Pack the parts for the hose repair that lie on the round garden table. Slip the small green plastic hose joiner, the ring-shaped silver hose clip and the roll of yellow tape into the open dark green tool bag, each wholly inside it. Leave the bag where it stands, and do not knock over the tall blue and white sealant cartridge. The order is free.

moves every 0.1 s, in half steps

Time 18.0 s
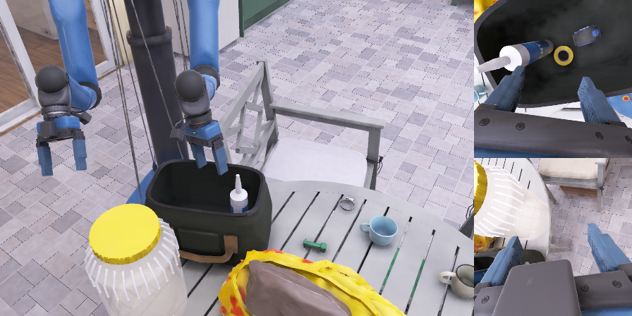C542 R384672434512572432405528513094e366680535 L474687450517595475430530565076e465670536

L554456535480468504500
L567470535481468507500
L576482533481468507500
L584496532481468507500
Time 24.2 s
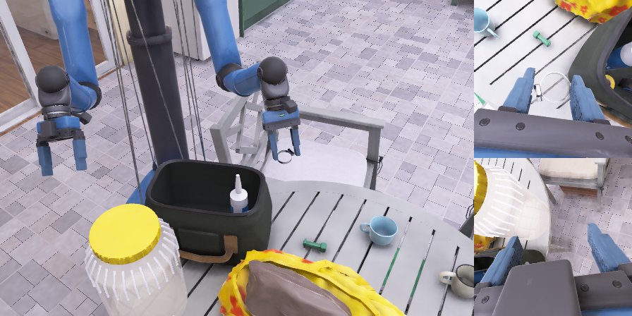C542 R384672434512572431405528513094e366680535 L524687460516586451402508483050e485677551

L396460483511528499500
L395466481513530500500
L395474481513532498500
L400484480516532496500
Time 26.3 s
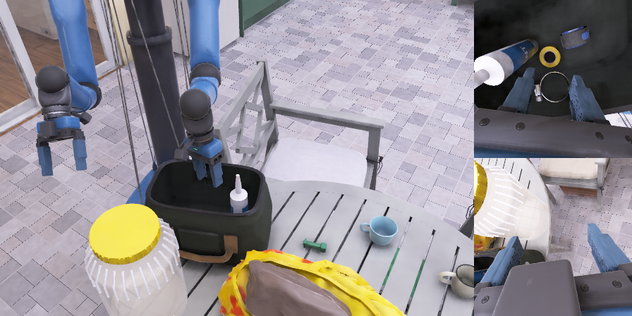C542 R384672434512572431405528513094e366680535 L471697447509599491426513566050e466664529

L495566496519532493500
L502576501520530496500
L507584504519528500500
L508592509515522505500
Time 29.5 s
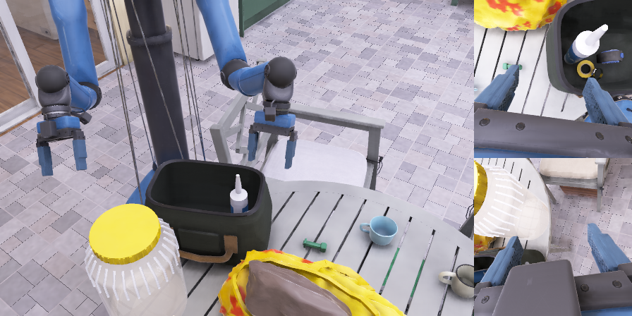C542 R384672434512572431405528513094e366680535 L514681445487588454409507540090e491666536

L594516458481492513500
L594522458481492513500
L588524460482492511500
L576522463484494510500
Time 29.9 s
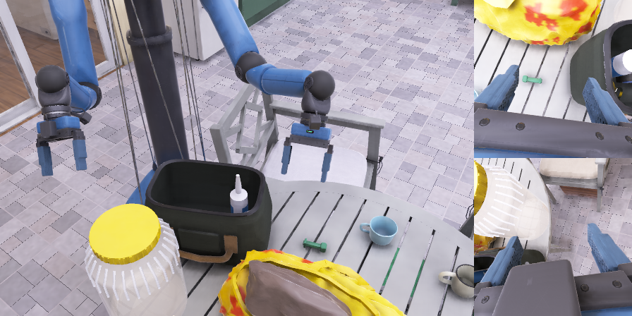C542 R384672434512572431405528513094e366680535 L532684437482581444406503534090e503659535

L559518470487496509500
L544514478490496505500
L522508488
hold
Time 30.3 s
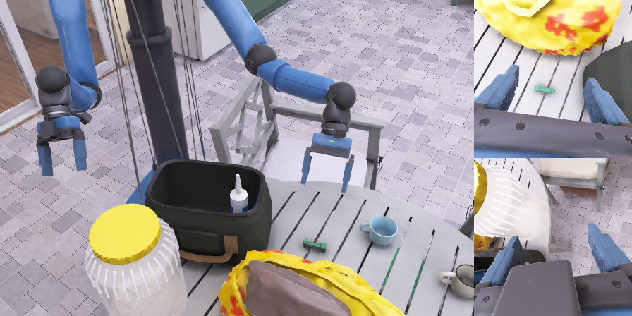C542 R384672434512572431405528513094e366680535 L545688431479574437405500531090e509652532

hold
hold
L500500500
R500502500 L500502500
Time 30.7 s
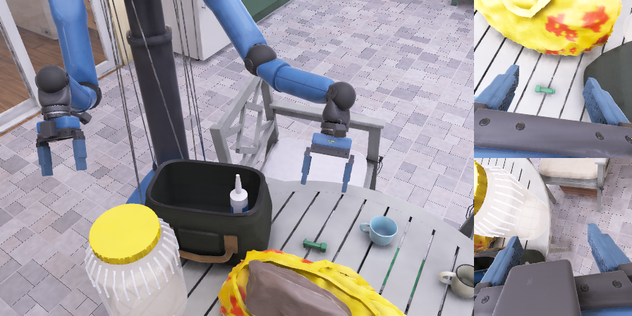C542 R384672434512572431405528513094e366680535 L545688431479574436405500531090e509652532

R500512500e500512500 L500510500e502510501
R500524500e501526498 L500524500e500524500
R500536500e501536498 L500536500e502536501
R500544500e499542502 L500544500e500540500
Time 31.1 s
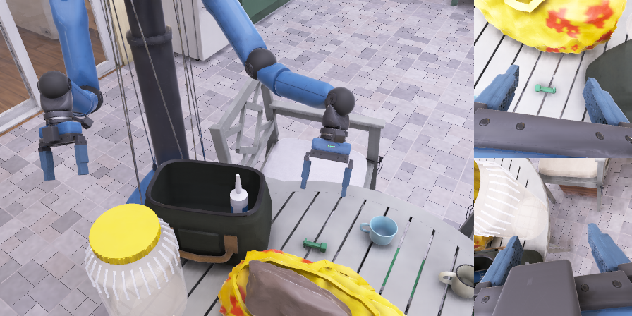C542 R384676434512572431405528513094e366685535 L545692431479574436405500531090e509657532

R500550500e498544506 L500552500e500542500
R500546500e499542504 L500546500e500540500
R499540502e500540500 L500540500e500540500
R499538502e500540500 L500536500e500540500
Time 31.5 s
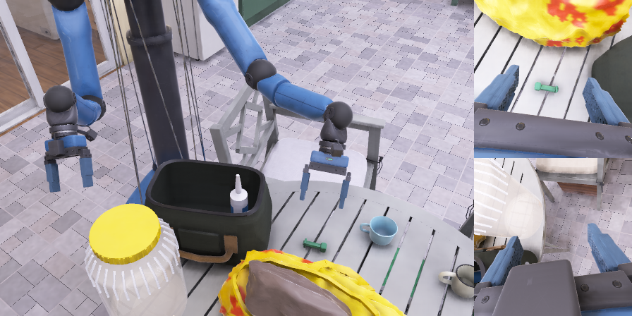C542 R384686433512572432405528513094e366694536 L545703431479574437405500531090e509666532

R500540500e500540500 L499538502e500540500
R500538500e501538498 L499536502e500540500
R500538500e501540498 L500538500e500540500
R500540500e500542500 L500542500e500540500
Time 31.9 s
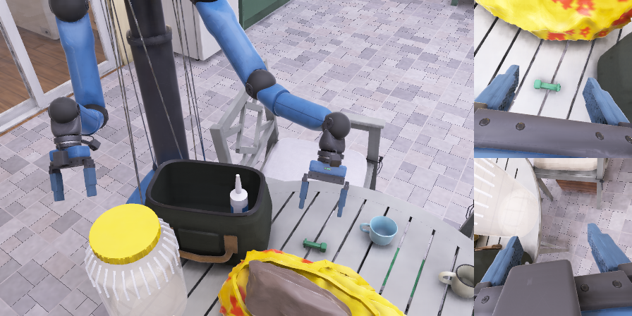C542 R384696433512572431405528513094e366703536 L545712431479574436405500531090e509675532

R500540500e500540500 L500542500e500540500
R499540502e500540500 L500540500e500540500
R499538502e501540498 L500536500e500540500
R500538500e501540498 L499538502e500542500
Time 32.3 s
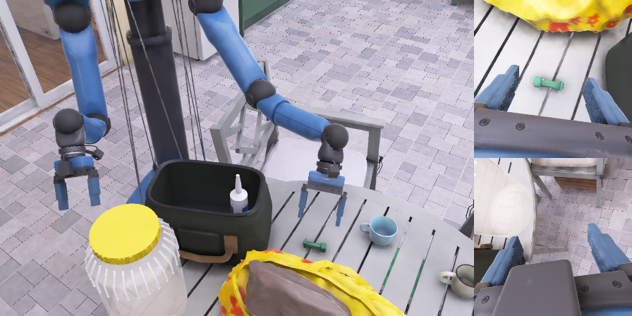C542 R384706434512572432405528513094e366712536 L545722431479574437405500531090e509684532

R500536500e501540498 L499536502e500540500
R500530500e502538494 L500530500e500538500
R500518500e502528492 L500518500e502528499
hold
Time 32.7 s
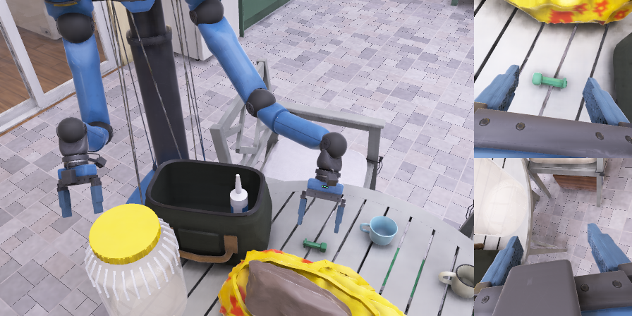C542 R384712433512572432405528513094e366720535 L545728431479575437405500531090e509692532

hold
hold
hold
hold
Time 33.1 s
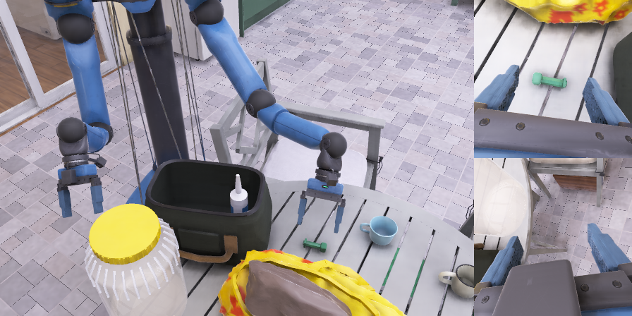C542 R384712433512572431405528513094e366720535 L545728431479574436405500531090e509692532

L496524493
L492546485
L491556483
L495554484
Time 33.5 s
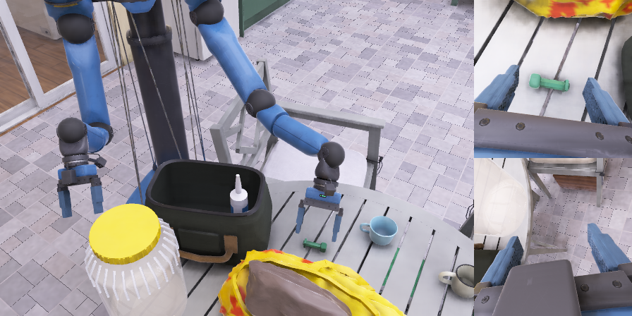C542 R384712433512572431405528513094e366720535 L543736428479574437405500531090e509690531

L495544488
L497530491
L497516495
hold
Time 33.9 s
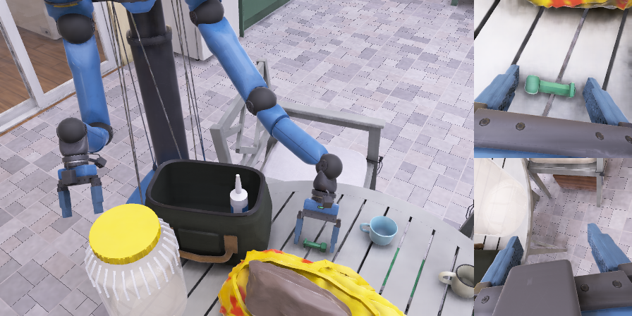C542 R384712433512572431405528513094e366720535 L543744426479574437405500531090e510687528

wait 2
L500498500500500500460
L500498500500500500460
L500500500500500500460
hold
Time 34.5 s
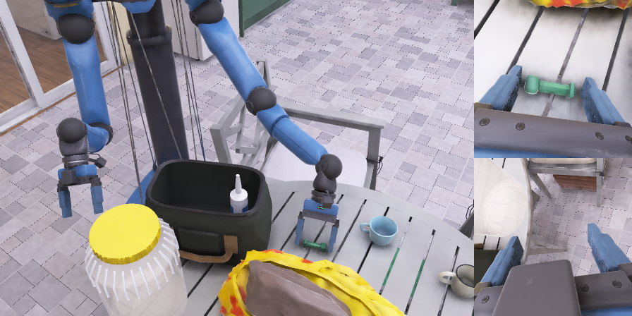C542 R384712433512572431405528513094e366720535 L543744426479574437405500531076e509687528

L500498500500500500460
L500498500500500500460
L500500500500500500490
L499500502500500500490
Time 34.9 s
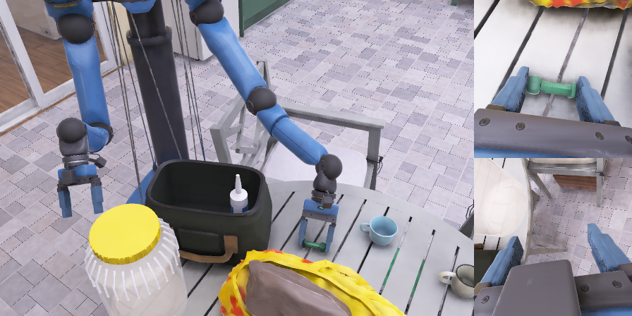C542 R384712433512572431405528513094e366720535 L543744426479574437405500531066e510687528

L499498502500500500490
hold
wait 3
R499496502 L500496500
R499486502e500486500 L500486500e502482499
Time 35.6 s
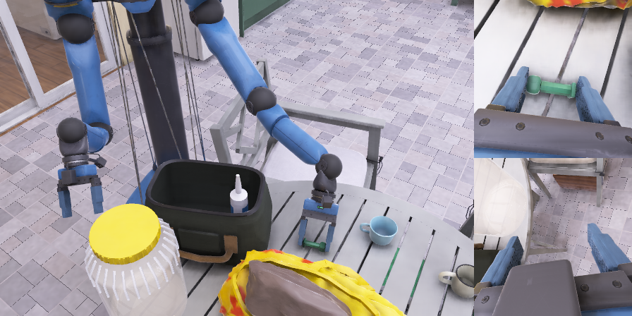C542 R384712434512572432405528513094e366720535 L543744426479575437405500531066e509687528

R500470500e500470500 L500472500e502466499
R500458500e501460498 L500456500e502460501
R499450502e502458494 L499448502e499464502
R499448502e502458494 L499450502e499464502
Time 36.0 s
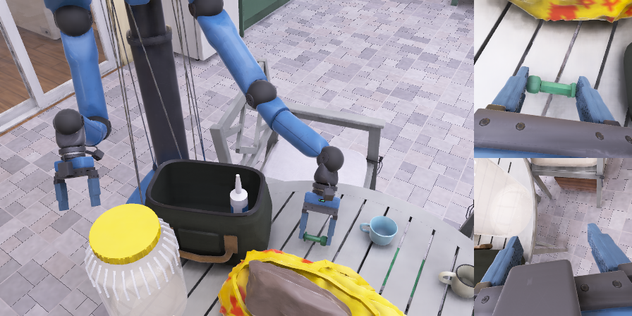C542 R384703434512572431405528513094e366712534 L543735426479574437405500531066e509680528

R500456500e501458498 L499458502e500460500
R500460500e500458500 L500458500e500458500
R500460500e500460500 L500458500e502458501
R499462502e499460502 L500460500e502458501
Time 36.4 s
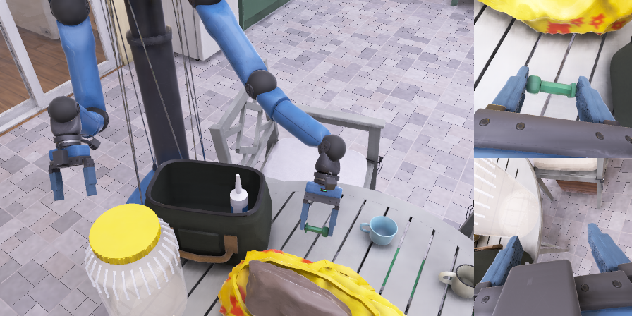C542 R384693433512572431405528513094e366703534 L543725426479575437405500531066e509671528

R499460502e500460500 L499460502e500458500
R500458500e500458500 L499458502e500458500
R500458500e500458500 L500460500e500456500
R500466500e499462504 L500466500e502456499
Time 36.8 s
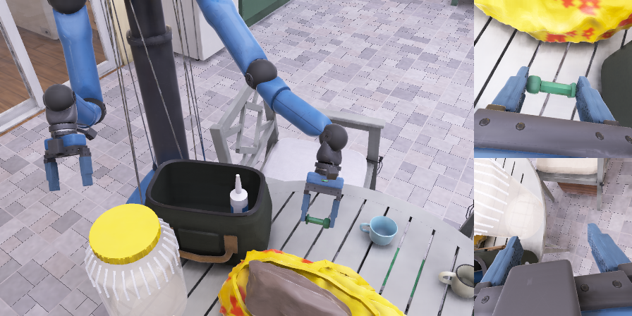C542 R384684433512572431405528513094e366694534 L543716426479575437405500531066e509661528

R500480500e500472508 L500478500e502464499
hold
hold
hold
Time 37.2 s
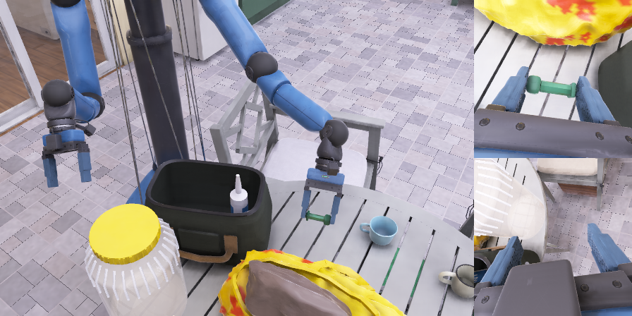C542 R384682434512572432405528513094e366690535 L543714426479574437405500531066e510657528

hold
hold
L495466503500502500500
R499498502 L489432503501504498500
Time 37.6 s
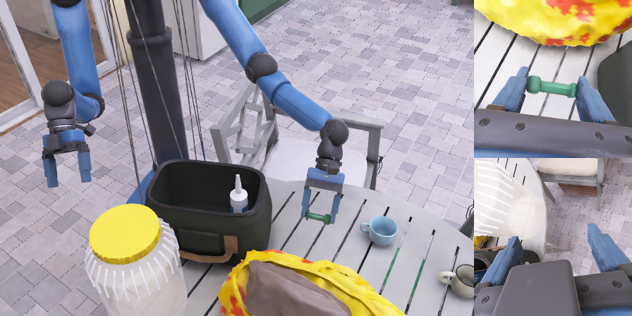C542 R384682433512572432405528513094e366690535 L542711426479574437405500532066e509658529

L475412505499508496500
L462404507500512494500
L448404511501518490500
L438408512502522488500
